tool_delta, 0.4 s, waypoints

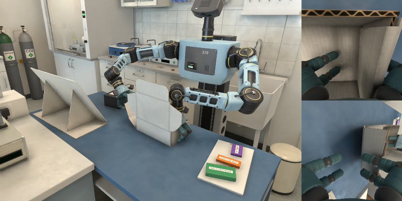R -106 465 1039, 49 74 -45, 55 -67 -50, 34, tips 19 -25 110, 19 25 109, -19 25 110, -19 -25 109. L 118 522 831, 3 100 -2, 73 -4 -68, 50, tips 19 33 116, 19 -33 116, -19 -33 116, -19 33 116. Base. Camera 1407, 0 38 93, 100 -1 0

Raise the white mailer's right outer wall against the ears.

R499572529499500500499t500500500i500500500m500500500r500500501 L500502507499500500502t500500500i500494501m500499500r500501500 B500500500
